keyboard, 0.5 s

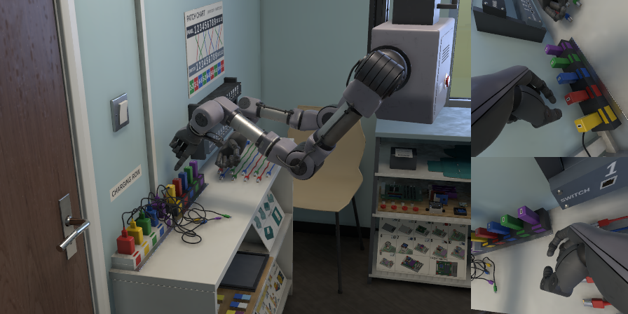R -43 710 1891, 1 46 -89, -67 66 33, 9, tips 16 29 108, 22 63 109, 5 43 74, -11 40 66, -27 38 59. L -206 637 1717, -60 78 -17, 7 -16 -98, 1, tips 21 -32 125, 22 -60 126, 5 -34 76, -11 -33 67, -26 -33 61. Base. Camera 785, -1 34 94, 100 3 0

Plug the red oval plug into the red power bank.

L> a1 r35 s63 x1
